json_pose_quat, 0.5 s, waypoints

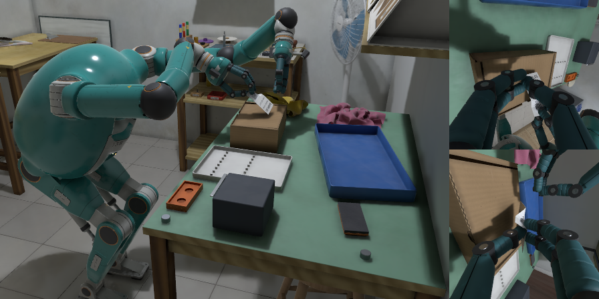R 589 3 146, 87 5 -49, 49 3 87, 0, tips 0 -6 145, 12 8 146, -12 6 147. L 669 64 146, 7 -58 -81, 3 -81 59, 0, tips 0 5 146, 12 -5 147, -12 -5 147. Base. Camera 895 -1217 548, -27 86 -43, 95 30 1
{"right": {"position": [0.589, 0.003, 0.146], "rotation": [0.347, 0.593, 0.628, 0.366], "gripper": 0.000, "thumb": [0.000, -0.006, 0.145], "index": [0.012, 0.008, 0.146], "middle": [-0.012, 0.006, 0.147]}, "left": {"position": [0.669, 0.064, 0.146], "rotation": [0.307, 0.951, 0.026, 0.027], "gripper": 0.000, "thumb": [0.000, 0.005, 0.146], "index": [0.012, -0.005, 0.147], "middle": [-0.012, -0.005, 0.147]}, "base": [0.000, 0.000, 0.000]}

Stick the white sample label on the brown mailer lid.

{"right": {"position": [0.609, 0.001, 0.134], "rotation": [0.380, 0.528, 0.688, 0.323], "thumb": [0.000, -0.001, 0.143], "index": [0.012, 0.003, 0.144], "middle": [-0.012, 0.002, 0.146]}, "left": {"position": [0.668, 0.025, 0.128], "thumb": [0.000, 0.004, 0.146], "index": [0.012, -0.004, 0.146], "middle": [-0.012, -0.003, 0.147]}}
